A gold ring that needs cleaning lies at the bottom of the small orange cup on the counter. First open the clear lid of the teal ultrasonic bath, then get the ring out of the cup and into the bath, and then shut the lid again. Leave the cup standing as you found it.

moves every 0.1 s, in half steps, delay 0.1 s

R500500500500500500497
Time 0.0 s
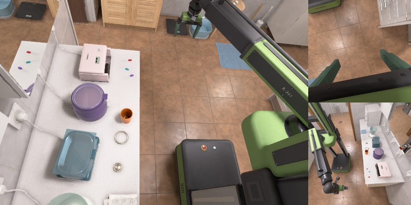C561 R579696477500600500400500497110e592629456

R492500494502498501500
R477500483505494503494
R454500462508488506500
R430498442514482509492
R408496423516476512500
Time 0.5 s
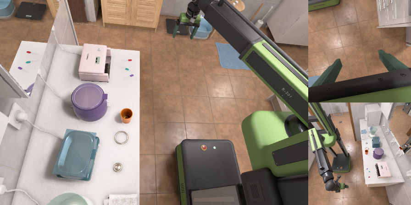C561 R574696474498600503400498493095e590629452

R395494408520472514493
R390492397520470514500
R388490391517470515492
R391490389515468514500
R393490385515468514492
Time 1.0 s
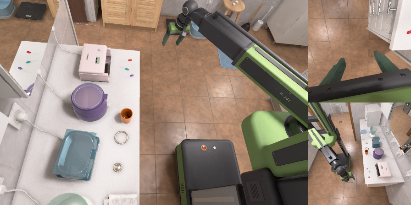C561 R550694452486598516405491470078e577629423

R397490380515468511500
R402490376511468510492
R405492373509468509500
R408494372506468507491
R411494369505468504500
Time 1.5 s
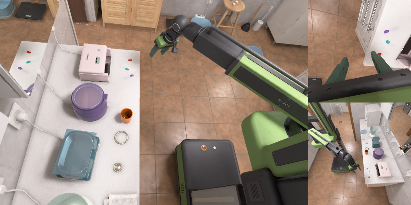C561 R530692427476595520415489449053e566629398

R414496368505468504492
R418496366505468504500
R421496363503470504492
R422496361503470504500
R426498358504470502493
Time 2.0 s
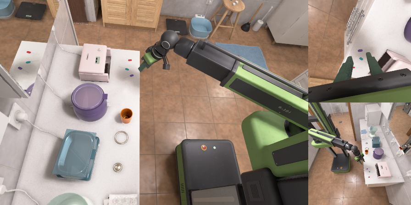C561 R514692402470594517427489432037e557629381

R431498356504468502500
R436498355504468502494
R444498356502468501500
R452498358501470503496
R459498363501470503500
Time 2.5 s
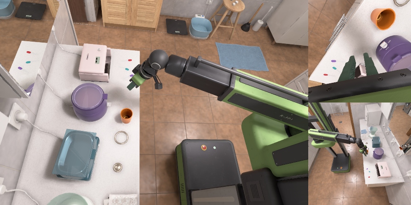C561 R501691372466593513444491418020e548629358

R463496367503472504495
R468496372504474502500
R472498374504474502496
R473498374502474501500
R474498373501474503500
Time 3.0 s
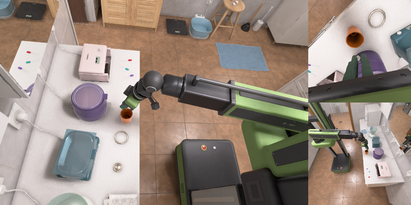C561 R493691345463592509461493408011e543629337

R476498373501474503500
R479498372504474502496
R481498372504474502500
R484498371504474502495
R486498371501474503500
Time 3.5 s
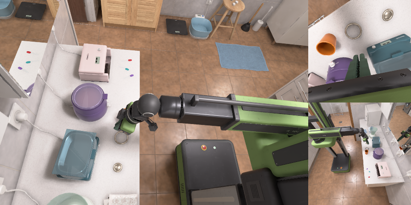C561 R489690316461592504480495402000e540629313

R489498375501476503500
R492498392501478503500
R496498414502484501500
R499498446502488501500
R500500471500494500500
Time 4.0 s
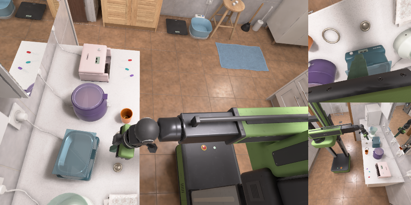C561 R487690296459591500493497400000e539629300

hold
hold
hold
hold
R500504500
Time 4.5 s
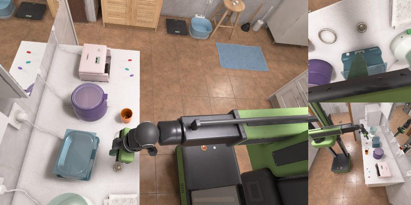C561 R487690293460591499495497400000e539629297

R500518500e502518501
R500536500e500536500
R500556500e496550500
R499568502e491556500
R499570502e493558501
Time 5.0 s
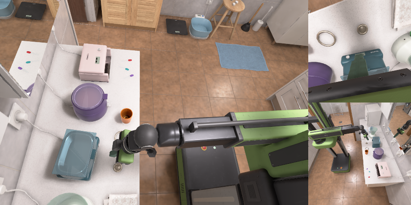C561 R487696293460592499495497400000e539633297

R500566500e497558501
R500556500e506558501
R500540500e509544500
hold
hold
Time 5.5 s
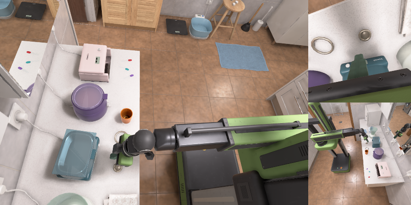C561 R487707293460591499495497400000e539645297

hold
R480498500497502501500
R461498499497506501500
R442498497497508501500
R435498498496508503500
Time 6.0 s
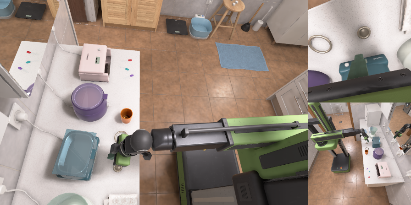C561 R483707293459591499493496400000e537646297

R436494499497506505500
R443490499498504510500
R455482501499502515500
R471476501499502521500
R484466501498500528500
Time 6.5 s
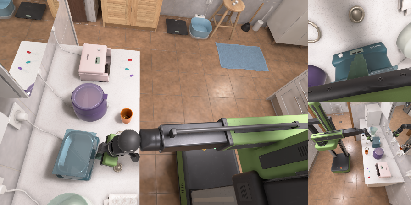C561 R471705293452588499490493401000e528646296

R491458500500500533500
R493448501500498538500
R490440502501498540500
R483428503501498545500
R474416503501498549500
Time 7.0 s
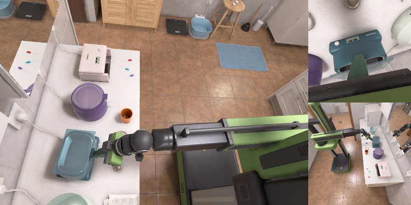C561 R469695293431573498493491401000e540646297

R461406503502498552500
R446402506504498553500
R429404509505498549500
R416410509506498543500
R403424509505498536500
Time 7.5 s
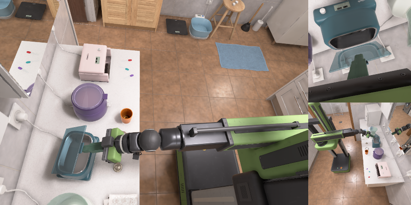C561 R459678294412548498497492400000e543646298

R397438511506498529500
R399456512506498520500
R408472512
R422486510504498506500
R439492507
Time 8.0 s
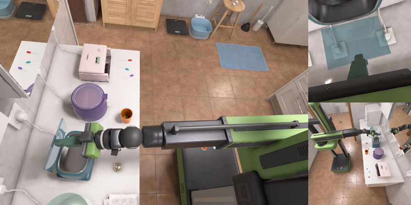C561 R438668296406533499500496400000e526646299

R463496504
R481496502502500501500
hold
hold
hold
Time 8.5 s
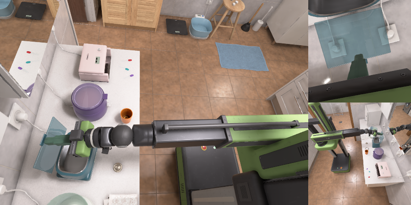C561 R433668297405532499500497400000e521646300

R521502503500500500510
R548504507501500498500
R583508517502502496500
R611510526503502495509
R628516539502504492500
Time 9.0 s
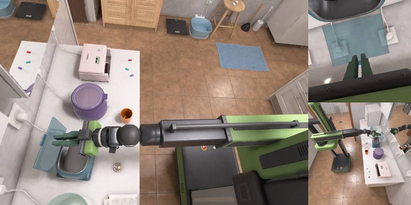C561 R441669298406533499500497400017e527646300

R634520548502504490514
R630524562502506487500
R626528575502506486516
R618532587501506485500
R610536599501506483519
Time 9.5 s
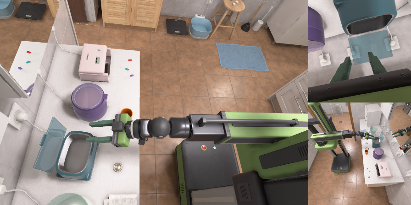C561 R468673310408540503497499400049e552646307

R600538607500506482500
R592540614500506480521
R582542621499506479500
R571540620499506479512
R557534604500506482500
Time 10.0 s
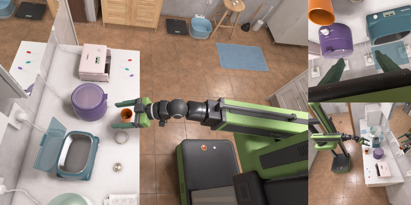C561 R489681335415552506492499400092e571646327

R541526581500506487500
R523516549
hold
R503504508
R501502503501500498500
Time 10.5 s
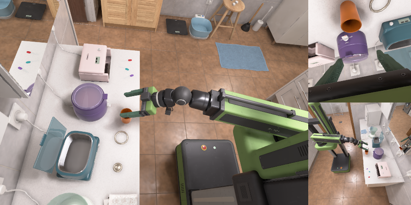C561 R494684345418557508490500401092e574646335

hold
hold
hold
R500502500
R500512500e498512499
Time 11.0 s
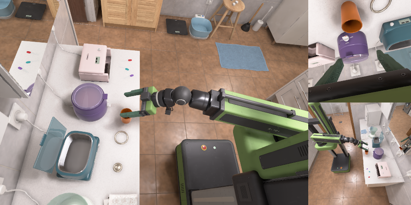C561 R494685345418557508490500400092e573646335

R500528500e498528499
R500544500e498544499
R500560500e496552500
R500568500e494558499
R499570502e494558499
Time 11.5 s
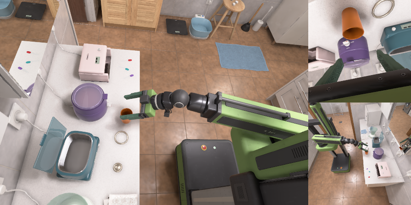C561 R494692345419558508490500400092e573652335

R499568502e496558500
R500566500e496558500
R500562500e498558499
R500564500e498558499
R500562500e500558500
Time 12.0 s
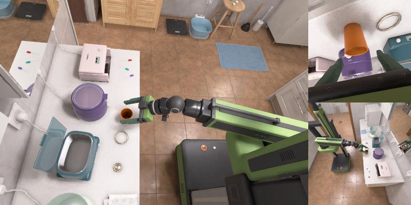C561 R494706345419559508490500401092e573667335

R500564500e498558499
R500562500e500558500
R500554500e503558499
R500540500e505548498
Re504528500
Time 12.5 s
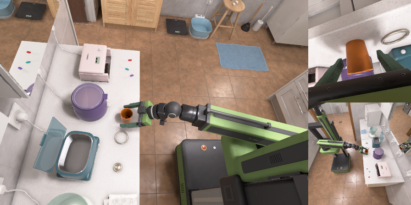C561 R494718345419558508490500401092e573679335

hold
R501502503
hold
hold
R500500500
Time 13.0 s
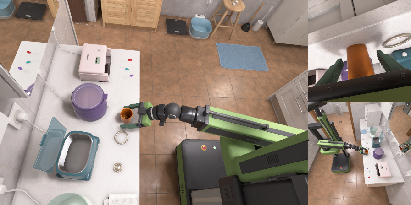C561 R494719345419558508490500400092e573680335

hold
R500500500500500500480
hold
R499500502500500500466
hold
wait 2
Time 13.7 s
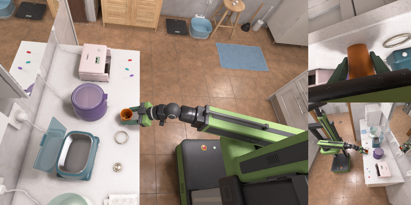C561 R494719345419558508490500400056e573680335

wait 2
R502496501
R502482501e503484499
R500464500e503466499
R500446500e501452498
R500442500e500444500
R500448500e500450500
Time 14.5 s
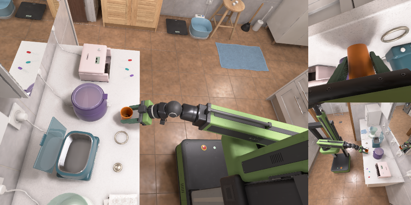C561 R494713345418557508490500401056e573676335

R500466500e500466500
hold
hold
hold
R495488482497500507500
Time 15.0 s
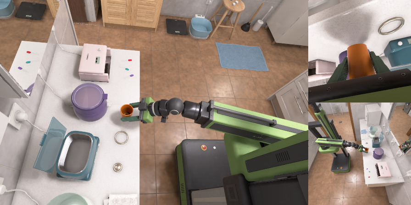C561 R494708345419558508490500400056e573669335

R487474458491502514500
R473456425484502524500
R461442400476502531500
R456432384468502536500
R456430377460502534500
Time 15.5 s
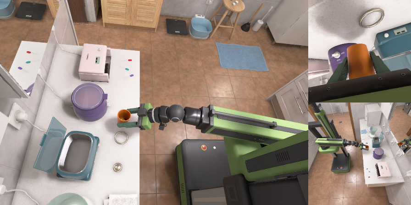C561 R489700331411545504489487401056e573669325

R452432378451502532500
R444438380445500527500
R431448385439502522500
R418458392435502516500
R408470405435502507500
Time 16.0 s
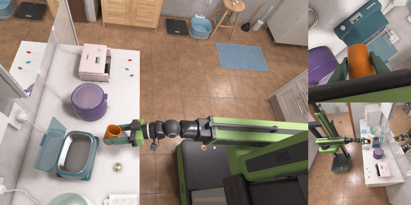C561 R476688307404528492492449414056e566669312

R403480421437502503500
R397488433437502497500
R396492444436504494500
R402500454436506490500
R412506461438508486500
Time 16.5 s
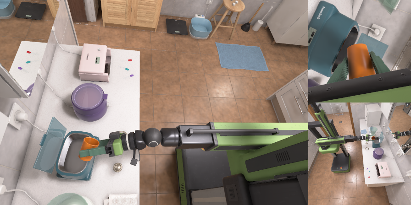C561 R456686292404524483489417446056e545669305

R424520468441512481500
R435530474445514476500
R449534482444516473500
R464530487441518474500
R479520492441520479500
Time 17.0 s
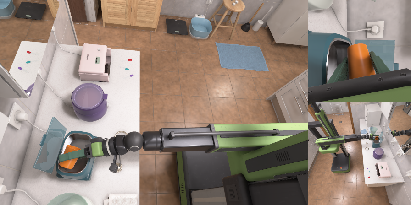C561 R443691287407532481471406486056e530669302

R490510498445520485500
R498502499448518489500
R500500500450518489500
R502500501451518490500
R500500500451518490500
